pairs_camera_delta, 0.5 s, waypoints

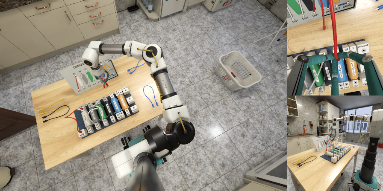R -300 -109 1004, 0 36 93, 96 27 -11, 0, tips 0 -3 200, 7 6 200, -7 3 198. Base. Camera 1122, 0 -36 -93

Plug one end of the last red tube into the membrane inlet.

position x=+14 y=+45 z=+49 rotation rx=+0.4 ry=+1.0 rz=+2.7 grip=+18 thumb thumb_x=+0 thumb_y=+19 thumb_z=-8 index index_x=-23 index_y=-15 index_z=-11 middle middle_x=+18 middle_y=-10 middle_z=-9 | base forward=+0 left=+0 turn_left=+0.0
